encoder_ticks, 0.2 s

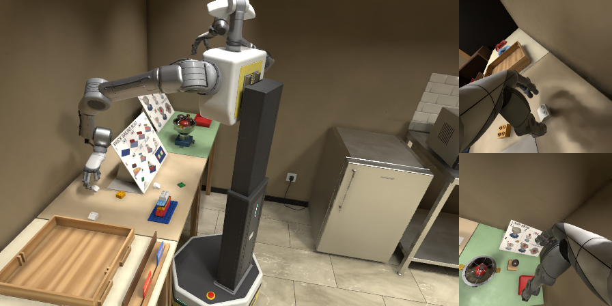R joints 14 78 17 131 76 -93 40, 505 -457 573, 0 0 -100, 100 0 0, 104, tips 9 -10 133, 25 112 135, 7 113 135, -11 113 131. L joints 67 36 -119 58 -94 70 -23, 552 362 52, 0 0 -100, 38 -92 0, 68, tips 12 -9 134, 26 -92 135, 7 -93 135, -11 -44 71. Torso joints 929. Base. Camera -535 1144 951, 38 -79 -48, -87 -48 11
2207,2941,2242,3539,2911,991,2507,104,9,-10,133,25,112,135,7,113,135,-11,113,131,2811,2463,699,2709,974,2845,1788,68,12,-9,134,26,-92,135,7,-93,135,-11,-44,71,929,0,0,2048

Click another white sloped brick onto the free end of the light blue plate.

2208,2941,2241,3538,2911,991,2507,104,9,-10,133,25,112,135,7,113,135,-11,113,131,2791,2446,702,2673,976,2839,1779,53,13,-18,134,26,-84,135,7,-85,135,-11,-44,71,929,0,0,2048
